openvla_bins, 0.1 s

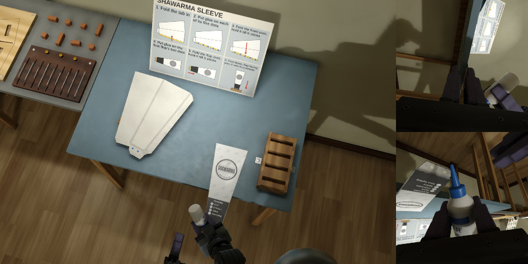R 11 292 1223, -36 -33 87, -85 51 -16, 39. L -64 361 1297, 26 -90 34, 0 -35 -94, 13. Base. Camera 2091, 0 -35 -94

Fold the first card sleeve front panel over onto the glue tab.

134 117 131 136 141 106 3 128 128 128 128 128 128 54 128 128 128
